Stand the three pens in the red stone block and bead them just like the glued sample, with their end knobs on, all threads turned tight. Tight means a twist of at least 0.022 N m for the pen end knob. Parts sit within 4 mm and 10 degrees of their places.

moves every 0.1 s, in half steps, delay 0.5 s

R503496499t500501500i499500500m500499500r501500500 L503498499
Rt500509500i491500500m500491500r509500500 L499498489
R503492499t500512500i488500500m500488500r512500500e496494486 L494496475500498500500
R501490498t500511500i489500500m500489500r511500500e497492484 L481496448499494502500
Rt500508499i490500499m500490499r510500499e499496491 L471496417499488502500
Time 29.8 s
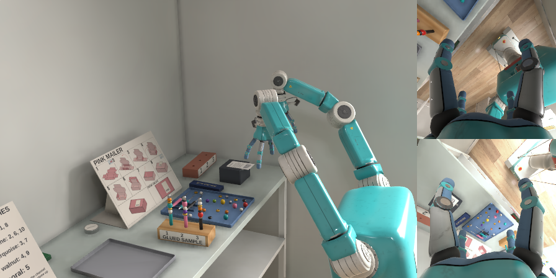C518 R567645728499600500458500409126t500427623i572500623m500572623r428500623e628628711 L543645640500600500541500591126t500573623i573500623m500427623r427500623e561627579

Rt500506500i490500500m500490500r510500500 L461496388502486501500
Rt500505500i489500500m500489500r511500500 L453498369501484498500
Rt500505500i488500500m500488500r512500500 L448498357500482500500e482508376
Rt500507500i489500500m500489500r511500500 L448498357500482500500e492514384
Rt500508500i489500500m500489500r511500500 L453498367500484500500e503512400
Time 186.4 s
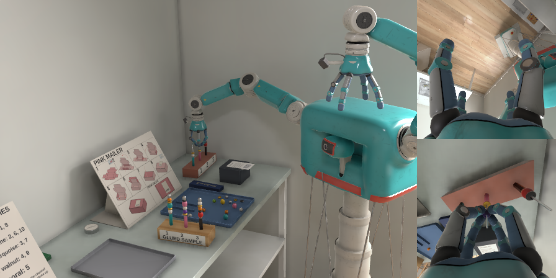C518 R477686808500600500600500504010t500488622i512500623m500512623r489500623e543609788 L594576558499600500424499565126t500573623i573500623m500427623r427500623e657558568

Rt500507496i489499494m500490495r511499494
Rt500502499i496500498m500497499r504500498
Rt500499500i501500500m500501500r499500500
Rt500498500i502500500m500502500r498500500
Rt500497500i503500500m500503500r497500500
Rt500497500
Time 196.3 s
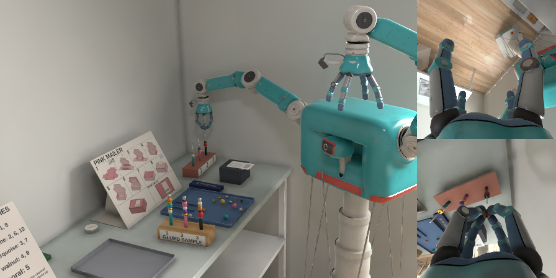C518 R485669827500600500600500505010t500489623i512500622m500512623r488500623e546605789 L594575558499600500424499565126t500573623i573500623m500427623r427500623e657558568

hold
R500502500
hold
hold
hold
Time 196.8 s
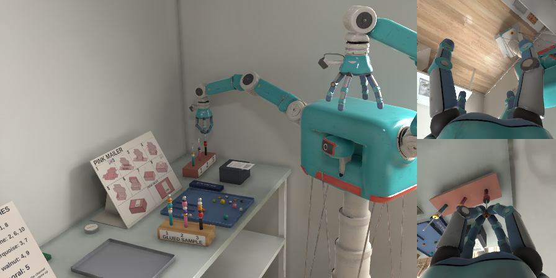C518 R485675827500600500600500505010t500489623i512500622m500512623r488500623e545608789 L594576558499600500424499565126t500573623i573500623m500427623r427500623e657558568

hold
R500514500
R499530502
R499538502
R499534502
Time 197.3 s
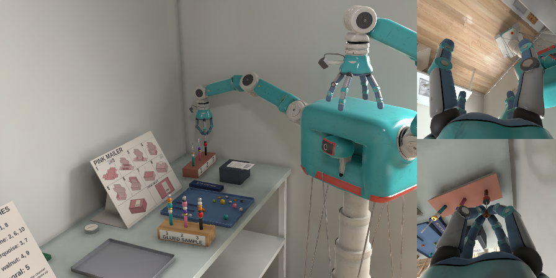C518 R485676827500600500600500505010t500489623i512500622m500512623r488500623e545608789 L594576558499600500424499565126t500573623i573500623m500427623r427500623e657558568

R502520501
Ri488500493m500485491
R500498500
R500498500
hold
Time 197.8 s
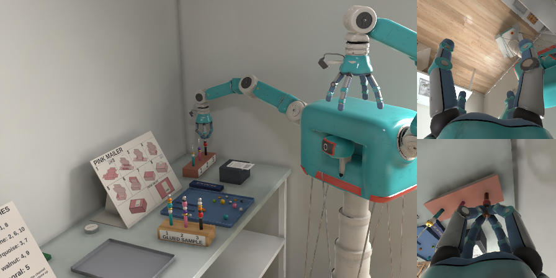C518 R485683827500600500600500505010t500489623i512500622m500512623r488500623e544611789 L594575558499600500424499565126t500573623i573500623m500427623r427500623e657558568

hold
hold
Rt500506497i494500497m500492496r507500496
Rt500499500i499500500m500499500r501500500
Rt500498500i501500500m500501500r498500500
Rt500497500i503500500m500502500r497500500
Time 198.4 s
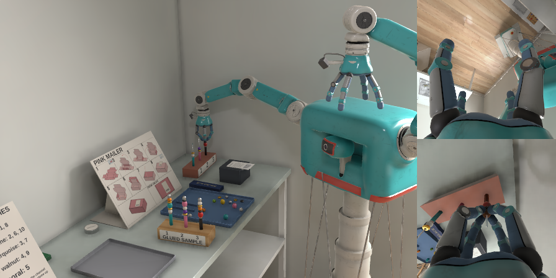C518 R485685827500600500600500505010t500489623i512500622m500512623r488500623e543612788 L594576558499600500424499565126t500573623i573500623m500427623r427500623e657558568

Rt500497499i504500499m500504499r496500499
Rt500497500
Rt500497500i502500500m500503500r497500500
hold
R502494501i501500501
R502488501
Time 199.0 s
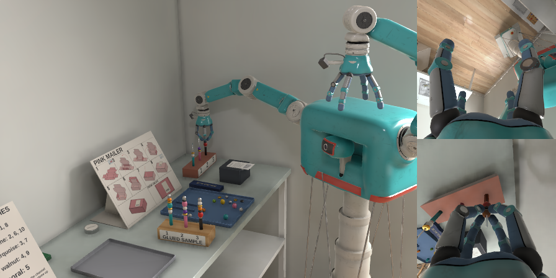C518 R485685827500600500600500505015t500486623i514500623m500514623r486500623e543612788 L594576558499600500424499565126t500573623i573500623m500427623r427500623e657558568

R500468500
R500438500
R501424492t500499500i501500500m500502500r499500500
R503434478500498500500
R507458452498496499500
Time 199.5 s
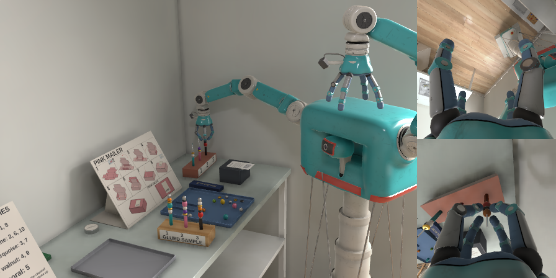C518 R485684827500600500600500505021t500482623i517500623m500517623r483500623e543612788 L594576558499600500424499565126t500573623i573500623m500427623r427500623e657558568

R514480420498494499500i501500500
R515494396500492500500
R519498378500488500500e541458503
R520500368498484499500
R522500364498484499500
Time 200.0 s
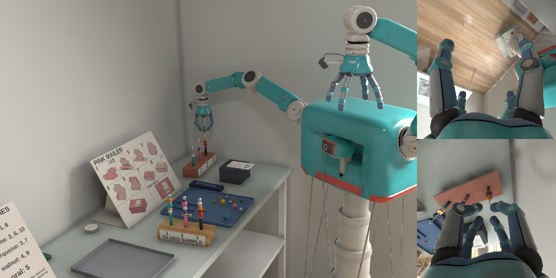C518 R485669824500600500600500506023t500482623i518500623m500518623r482500623e547605789 L594575558499600500424499565126t500573623i573500623m500427623r427500623e657558568

R522502364498484499500
R521504366498482499500
R521508366498482499500
R521512366500482500500
R520516368500484500500
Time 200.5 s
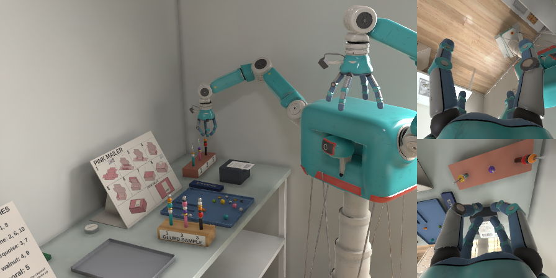C518 R489668793500600500599500516024t500481623i519500623m500519623r482500623e557592789 L594575558499600500424499565126t500573623i573500623m500427623r427500623e657558568

R520520368498484499500
R520524370498484499500
R520530370498482499500
R520534370500482500500
R519538372500484500500e416590449
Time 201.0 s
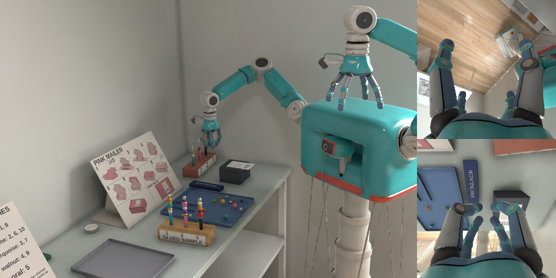C518 R494671756499600501595500532024t500481623i519500623m500519623r482500623e556592788 L594575558499600500424499565126t500573623i573500623m500427623r427500623e657558568

R518542373500484500500e419590433
R518546375500484500500e426588419
R519550378498486499500
R519554378498488499500
R520554382500490500500
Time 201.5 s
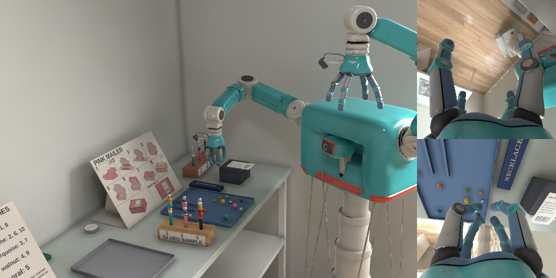C518 R499679721500600500588500547024t500481623i519500623m500519623r482500623e538610784 L594575558499600500424499565126t500573623i573500623m500427623r427500623e657558568

R519554391499492502500
R516548406
R511534436
R507516465
R504504487
